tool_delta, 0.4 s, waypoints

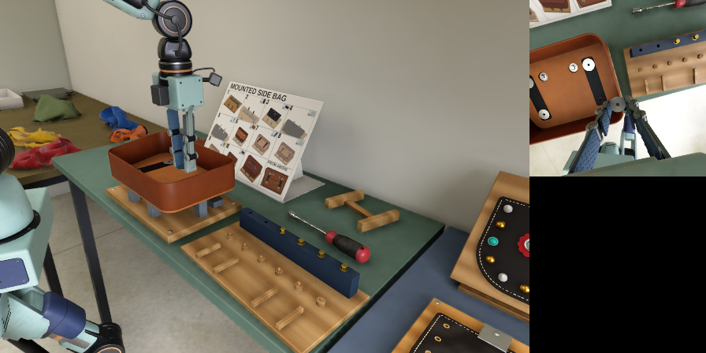R -171 290 718, 1 100 0, 70 -1 -71, 31. Base. Camera 477, 1 41 91, 100 -2 0

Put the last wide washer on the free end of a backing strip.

R495444537501500504499 B500500500
